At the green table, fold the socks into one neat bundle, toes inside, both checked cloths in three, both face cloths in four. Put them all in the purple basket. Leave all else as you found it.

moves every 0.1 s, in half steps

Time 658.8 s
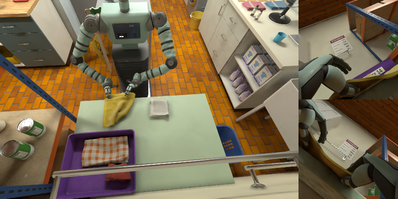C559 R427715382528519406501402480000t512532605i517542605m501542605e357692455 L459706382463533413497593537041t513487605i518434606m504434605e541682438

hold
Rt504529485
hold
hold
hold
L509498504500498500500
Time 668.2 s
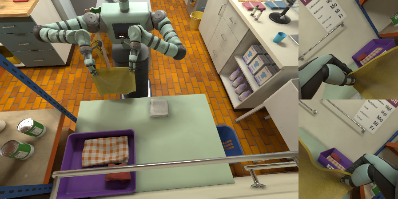C559 R422648383520593469507467406000t513532605i518541605m506541605e340625439 L473645388485593467493533594000t513467606i519458606m502459605e546645423

L499492506504500500500
hold
hold
hold
hold
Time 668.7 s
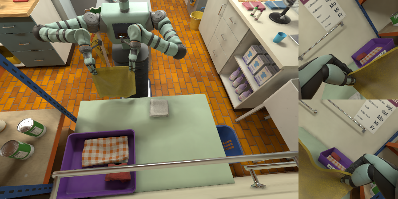C559 R422648383520593470507468405000t513532605i518541605m506541605e340624439 L473645388486594468493531595000t513467606i519458606m502459605e546643422

hold
hold
hold
hold
hold
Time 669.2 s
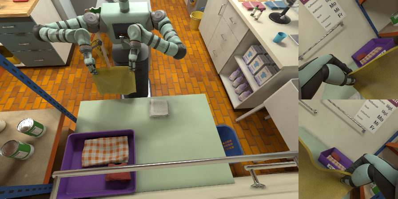C559 R422648383520593470507468405000t513532605i518541605m506541605e340624439 L473645388486594468493532595000t513467606i519458606m502459605e546643422

hold
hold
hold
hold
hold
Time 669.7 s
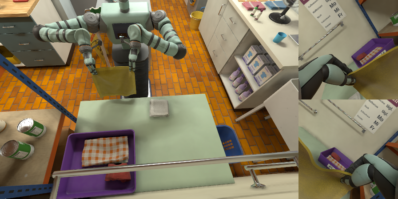C559 R422648383520593470507468405000t513532605i518541605m506541605e340624439 L473645388486594468493532595000t513467606i519458606m502459605e546643422

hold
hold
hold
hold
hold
